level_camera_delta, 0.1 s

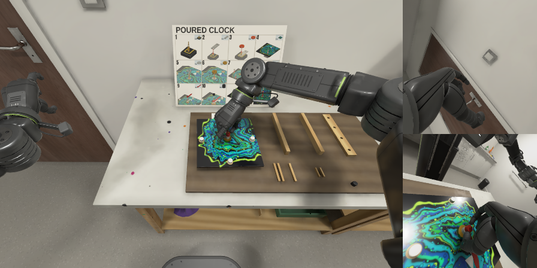R 84 433 357, 0 100 0, -77 0 -64, 10, tips 14 23 91, 15 54 92, 6 37 57, -9 34 51, -19 34 46. L -405 282 375, -28 57 77, 20 82 -54, 45, tips 13 0 102, 13 -79 103, 5 -37 62, -8 -34 55, -18 -33 51. Base. Head 0 50. Camera 498, 0 77 64, 100 0 0

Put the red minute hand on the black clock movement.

R500499500500500500499t500501499i500500500m500500504r500500502l501499502 L500500500500500500499t501499500i500500500m500500501r500500500l500500500 B500500500 E500500
